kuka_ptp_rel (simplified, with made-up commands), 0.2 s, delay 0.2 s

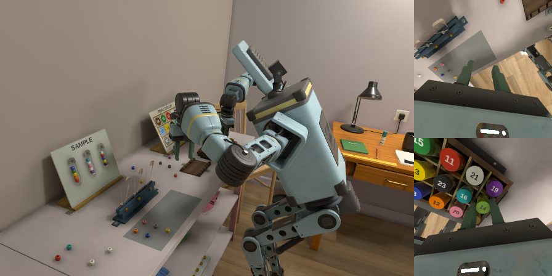R joints -30 142 63 128 100 -69 39, 404 -151 54, 1 0 -100, 70 -71 1, 28. L joints 144 84 -86 121 -75 109 -5, 381 420 180, 0 0 -100, -70 -71 0, 42. Torso joints 301. Base. Camera -43 1348 677, 32 -87 -38, -92 -37 8

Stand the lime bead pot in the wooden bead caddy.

R: PTP_REL {A1 -0.44, A2 -0.15, A3 0.41, A4 0.03, A5 -0.27, A6 -0.33, A7 0.32}
R: GRIP(40.3)
L: PTP_REL {A1 0.06, A2 0.00, A3 0.05, A4 -0.03, A5 0.05, A6 0.07, A7 -0.01}
